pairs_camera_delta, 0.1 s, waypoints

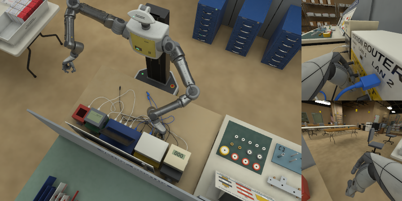R -662 -230 1934, 7 84 54, -100 7 2, 10, tips 17 32 122, 18 70 123, 7 47 80, -11 43 71. L 56 305 1846, -21 82 53, -89 -38 24, 0, tips 18 -41 122, 19 -62 123, 7 -49 67, -11 -47 60. Base. Camera 1838, -5 -43 -90

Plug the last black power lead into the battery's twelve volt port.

R: position x=+0 y=+2 z=+0 rotation rx=+0.0 ry=+0.1 rz=+0.3 grip=+1 thumb thumb_x=+0 thumb_y=+0 thumb_z=+0 index index_x=+0 index_y=+0 index_z=+0 middle middle_x=+0 middle_y=+0 middle_z=+0 ring ring_x=+0 ring_y=+0 ring_z=-1 | L: position x=-5 y=+10 z=-5 rotation rx=+0.2 ry=+0.1 rz=-0.1 thumb thumb_x=+6 thumb_y=-37 thumb_z=-24 index index_x=+9 index_y=+36 index_z=-29 middle middle_x=+0 middle_y=+0 middle_z=+0 ring ring_x=+0 ring_y=+0 ring_z=+0 | base forward=+0 left=-1 turn_left=+0.0
